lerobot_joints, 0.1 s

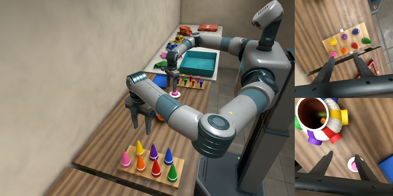R joints 84 36 -91 112 -96 87 30, 552 -144 153, 0 1 -100, 71 -70 0, 74. L joints 113 68 -105 103 -80 95 -71, 546 462 309, 0 -1 -100, -96 26 0, 62. Torso joints 753. Base. Camera 285 1012 930, 31 -75 -59, -94 -34 -5
{"right_j1.pos": 84.2, "right_j2.pos": 36.1, "right_j3.pos": -90.9, "right_j4.pos": 112.0, "right_j5.pos": -96.2, "right_j6.pos": 87.1, "right_j7.pos": 30.4, "right_grip.pos": 58, "left_j1.pos": 113.3, "left_j2.pos": 68.1, "left_j3.pos": -104.6, "left_j4.pos": 103.2, "left_j5.pos": -79.9, "left_j6.pos": 94.7, "left_j7.pos": -70.8, "left_grip.pos": 48, "t1.pos": 752.6, "forward.pos": 0.0, "left.pos": 0.0, "turn_left.pos": 0.0}

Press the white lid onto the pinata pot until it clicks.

{"right_j1.pos": 83.0, "right_j2.pos": 45.4, "right_j3.pos": -93.2, "right_j4.pos": 113.3, "right_j5.pos": -97.7, "right_j6.pos": 84.0, "right_j7.pos": -3.7, "right_grip.pos": 58, "left_j1.pos": 113.3, "left_j2.pos": 68.1, "left_j3.pos": -104.6, "left_j4.pos": 103.2, "left_j5.pos": -80.0, "left_j6.pos": 94.7, "left_j7.pos": -70.8, "left_grip.pos": 48, "t1.pos": 753.2, "forward.pos": 0.0, "left.pos": 0.1, "turn_left.pos": 0.0}
